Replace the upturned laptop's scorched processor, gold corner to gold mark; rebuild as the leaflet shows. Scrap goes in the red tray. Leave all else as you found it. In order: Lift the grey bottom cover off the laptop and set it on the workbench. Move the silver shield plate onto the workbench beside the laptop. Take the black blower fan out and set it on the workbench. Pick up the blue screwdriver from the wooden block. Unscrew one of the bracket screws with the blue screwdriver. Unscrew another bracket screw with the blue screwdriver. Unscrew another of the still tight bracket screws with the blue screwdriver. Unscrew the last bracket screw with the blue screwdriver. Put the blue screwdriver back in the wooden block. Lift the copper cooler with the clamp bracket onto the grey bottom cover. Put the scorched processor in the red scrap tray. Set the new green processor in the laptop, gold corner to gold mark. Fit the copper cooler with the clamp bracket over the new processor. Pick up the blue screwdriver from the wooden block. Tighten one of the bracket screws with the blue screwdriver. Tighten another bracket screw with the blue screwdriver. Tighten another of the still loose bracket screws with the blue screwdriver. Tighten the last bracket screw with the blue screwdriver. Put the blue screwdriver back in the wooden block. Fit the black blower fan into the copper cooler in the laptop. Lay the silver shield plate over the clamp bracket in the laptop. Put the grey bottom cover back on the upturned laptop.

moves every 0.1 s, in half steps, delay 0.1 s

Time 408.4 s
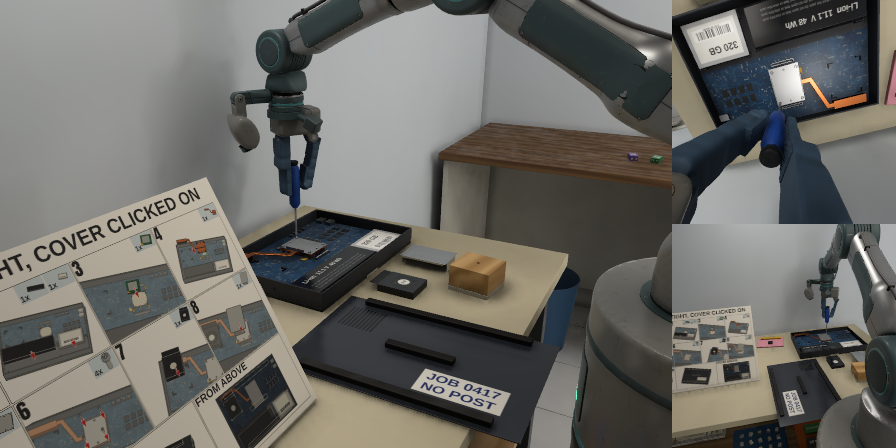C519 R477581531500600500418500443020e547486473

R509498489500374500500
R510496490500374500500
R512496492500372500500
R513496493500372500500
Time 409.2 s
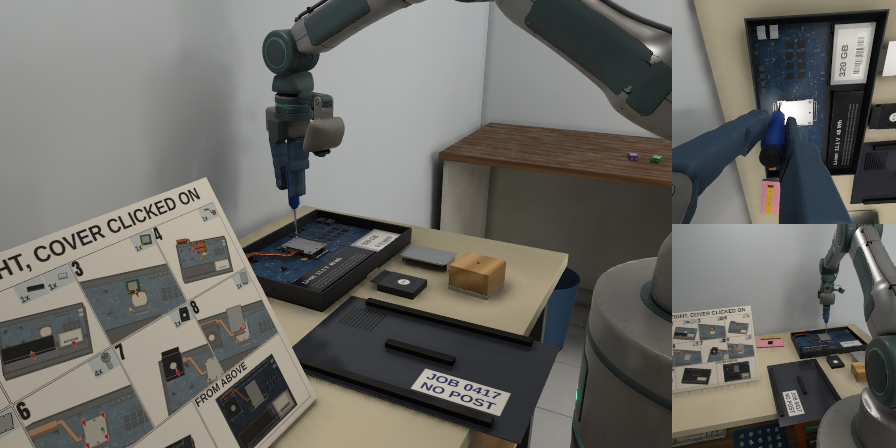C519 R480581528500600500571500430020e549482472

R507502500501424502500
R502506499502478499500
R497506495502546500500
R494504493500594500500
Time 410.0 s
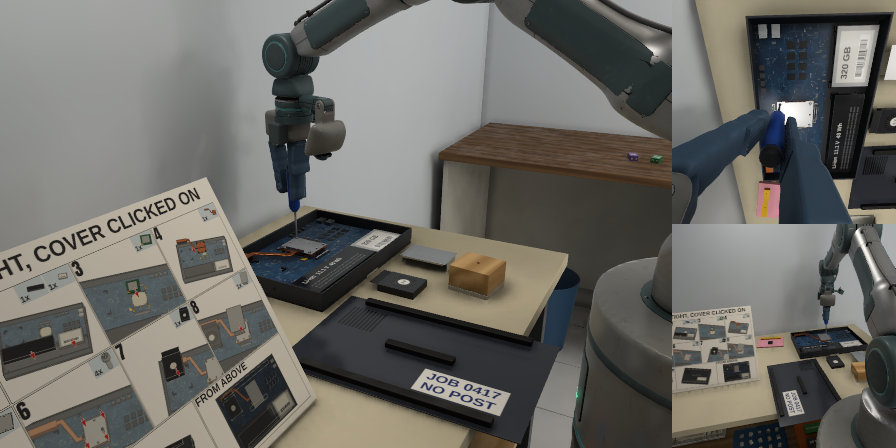C519 R480582528501600501557500418020e549483472

R491502505501628503500
R493502507502628502500
R494502508502628502500
R496502509501628502500
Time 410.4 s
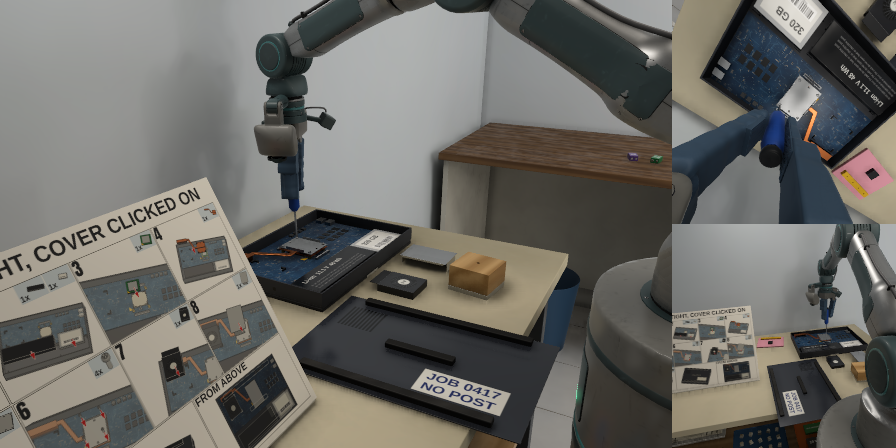C519 R477582529501600500473500404020e547486473

R499502512501628502500
R500502513501628502500
R504502511503628500500
R507502510503628499500
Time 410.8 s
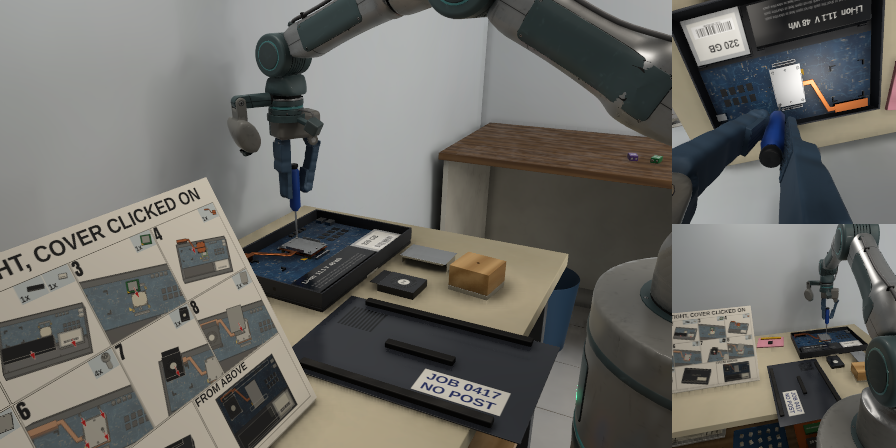C519 R477582531500600499409500459020e547488474

R509500508502628500500
R510500508502628500500
R512500505502628500500
R513500503502626499500
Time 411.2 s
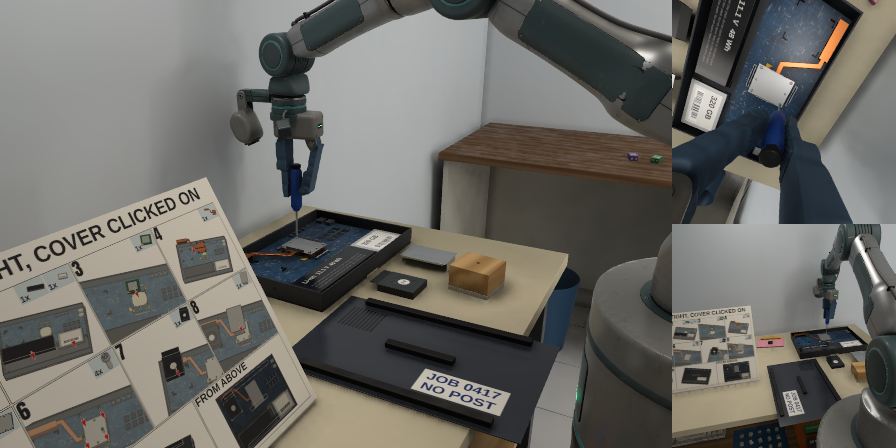C519 R478582533500600500411500545020e548488475

R514500499502626499500
R515500497500628500500
R514500494500628500500
R512500493500620498500
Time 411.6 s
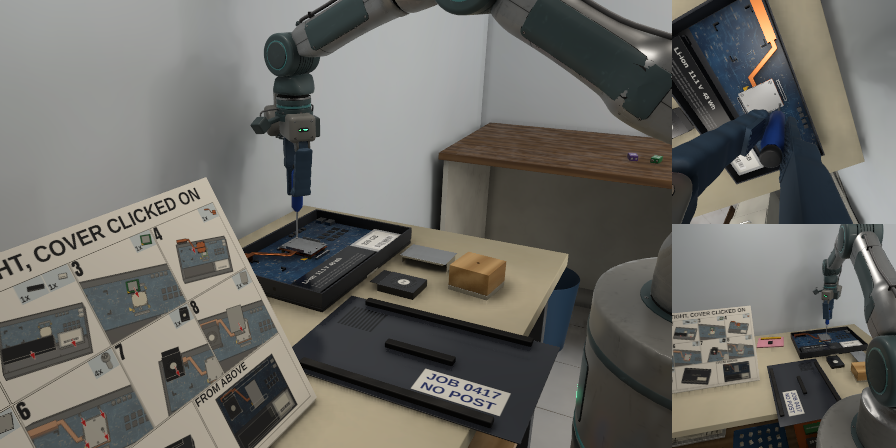C519 R480582533500600500477500597020e549486475

R506492494500578498500
R503486495
R503484497500506500500
R503490497500500500500
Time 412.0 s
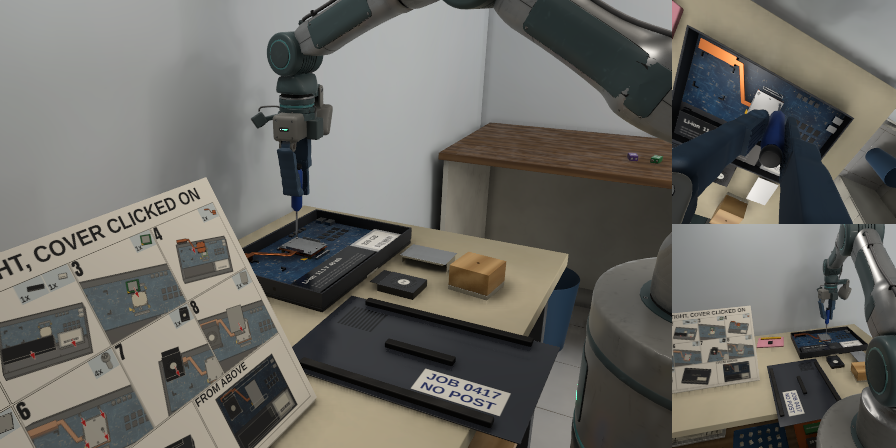C519 R481582533500600500533500594020e550484474

hold
hold
hold
R498496501500450500500
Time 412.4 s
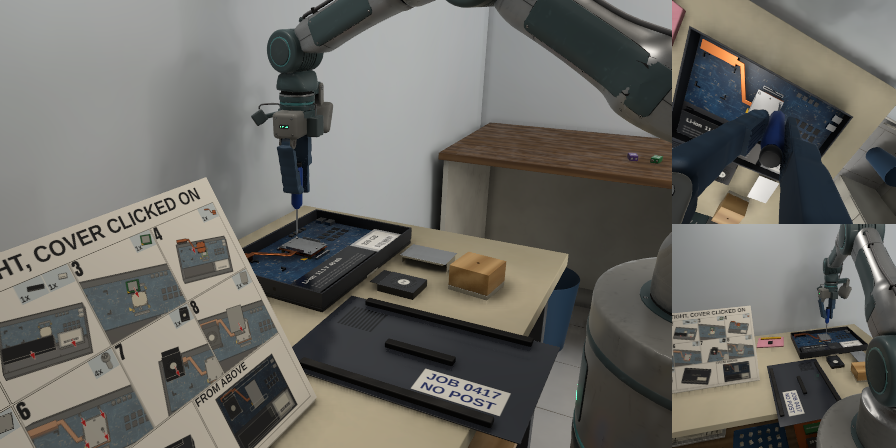C519 R482581533500600500534500594020e550484474

R493498505501400502500
R491498504500374502500
R490498502500374502500
R490498498500374502500
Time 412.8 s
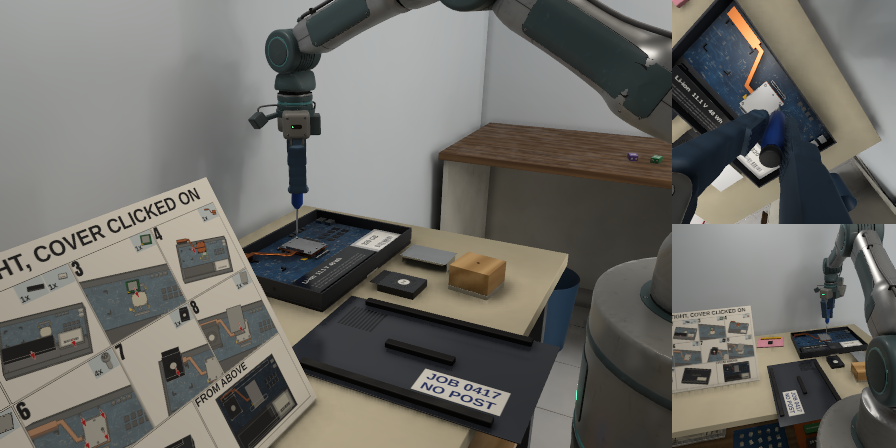C519 R480581534500600500480500598020e549485475

R489498495502374501500
R490496493502374501500
R492496491500374500500
R494496489498374501500
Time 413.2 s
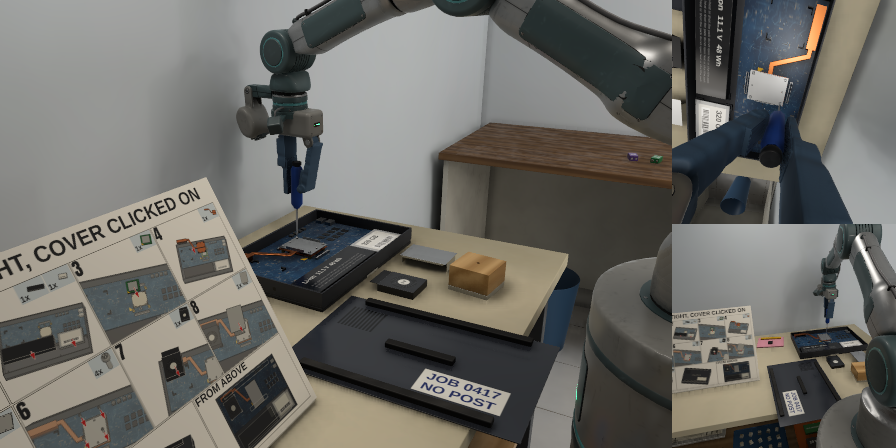C519 R478581533500600501412500547020e548487475

R494498487498374501500
R497496486500374502500
R500496486500372500500
R503496486500372500500
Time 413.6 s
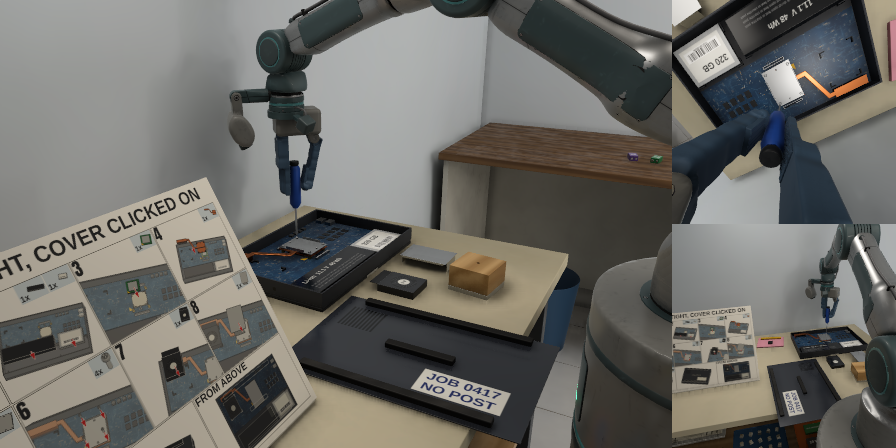C519 R477581531500600500407500463020e547487474

R505498486500374500500
R508498488500374500500
R512496489500374500500
R512496492500372500500
